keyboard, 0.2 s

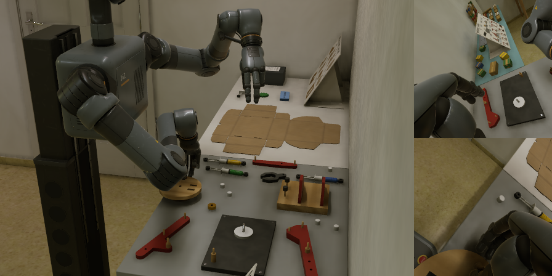R -86 860 1623, -9 93 -35, 23 37 90, 26, tips 17 27 123, 26 69 124, 6 68 124, -13 40 66. L 120 524 1521, 0 100 0, -11 0 99, 96, tips 17 13 122, 29 -106 123, 6 -107 125, -13 -40 67. Base. Camera 907, -1 41 91, 100 1 0

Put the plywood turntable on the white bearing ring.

R> a1 f1 z2 thumb 0 0 1 index 0 -1 1
